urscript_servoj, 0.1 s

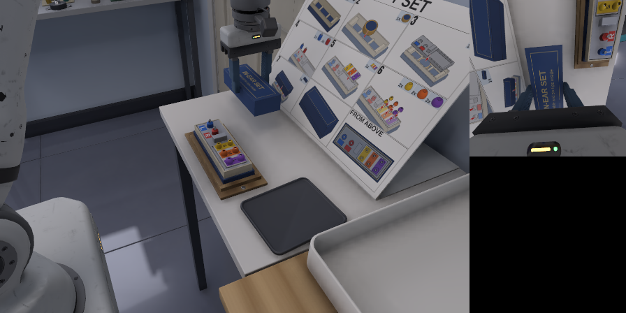R joints -27 27 96 0 56 121, 549 251 78, 1 0 -100, -100 6 -1, 58. Torso joints 344. Camera 225 -323 417, 34 69 -64, 89 -46 -2
servoj([-0.4752, 0.4785, 1.6723, -0.0030, 0.9848, 2.1095])
rq_move(121)
set_torso([0.344])

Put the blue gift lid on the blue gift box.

servoj([-0.4473, 0.3444, 1.8354, -0.0035, 0.9596, 2.0816])
rq_move(125)
